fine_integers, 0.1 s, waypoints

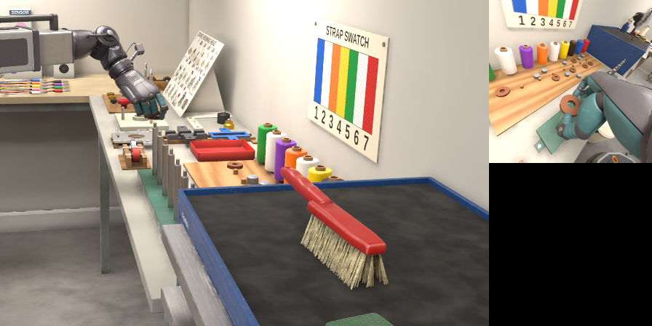R 666 185 168, 32 15 -93, 43 -90 0, 18, tips 17 22 105, 17 76 105, 7 34 76, -8 30 68, -17 31 61. Base. Camera 404 -1589 589, 26 92 -28, 96 -26 4
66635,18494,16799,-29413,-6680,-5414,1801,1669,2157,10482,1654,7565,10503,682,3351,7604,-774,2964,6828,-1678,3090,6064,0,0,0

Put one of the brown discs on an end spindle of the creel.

66599,18724,14821,-29412,-6682,-5419,183,1682,2538,10401,1690,7165,10398,678,3354,7620,-829,2951,6609,-1607,3105,6202,-51,-43,-1
